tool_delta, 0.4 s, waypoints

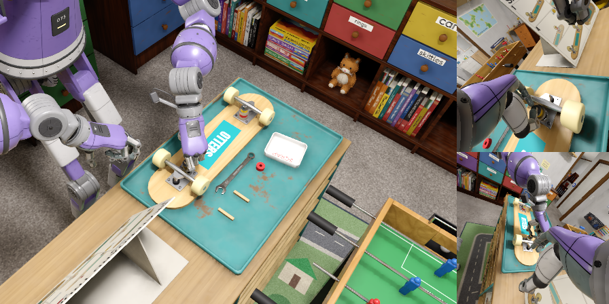R -198 789 566, 0 100 0, 92 0 40, 74, tips 15 2 124, 23 91 125, 6 91 125, -10 40 66. L -25 899 642, -1 100 0, -29 -1 96, 2, tips 18 -34 106, 18 -58 108, 6 -45 63, -10 -43 56. Base. Camera 967, 7 79 60, 100 -9 0

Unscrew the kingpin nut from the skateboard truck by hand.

R500500500500500500501t500500500i500500500m500500500r500500500 L500503500501500392498t500494497i502508496m500500500r500500500 B500500500
